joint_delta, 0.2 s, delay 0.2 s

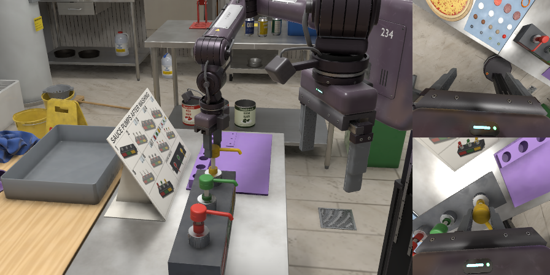R joints 101 54 -115 110 -72 0 15, 438 -249 1018, 0 0 -100, -77 -64 0, 36. L joints -19 139 28 99 -81 45 123, 456 343 1297, 0 0 -100, 0 -100 0, 110. Torso joints 862. Base. Camera 774 817 1601, -26 -86 -44, -96 29 -2

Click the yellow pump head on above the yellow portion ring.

R480494494488518487494489 L499501500499500500500500 B500500500
